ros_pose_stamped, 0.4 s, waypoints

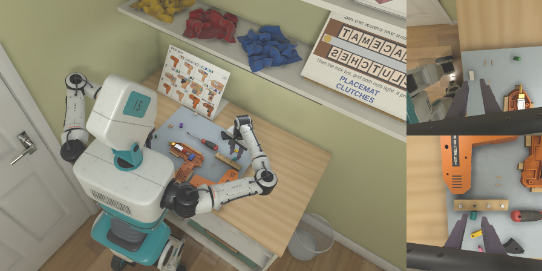R 503 -294 78, 0 0 -100, 32 95 0, 35. L 320 119 88, 1 -1 -100, 100 -10 1, 28. Base. Camera -360 -444 1342, 57 22 -79, 41 -91 4
right_pose: {position: {x: 0.5034, y: -0.2944, z: 0.0783}, orientation: {x: -0.162, y: -0.987, z: 0.000, w: 0.001}}
right_gripper: {position: 0.0348}
left_pose: {position: {x: 0.3198, y: 0.1194, z: 0.0883}, orientation: {x: 0.740, y: 0.672, z: -0.001, w: 0.005}}
left_gripper: {position: 0.0282}
base: {forward: 0.0000, left: 0.0000, turn_left: 0.000}

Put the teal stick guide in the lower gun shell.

right_pose: {position: {x: 0.5022, y: -0.2957, z: 0.0372}, orientation: {x: -0.165, y: -0.986, z: 0.001, w: 0.002}}
right_gripper: {position: 0.0339}
left_pose: {position: {x: 0.3191, y: 0.1207, z: 0.0880}, orientation: {x: 0.740, y: 0.672, z: 0.000, w: 0.001}}
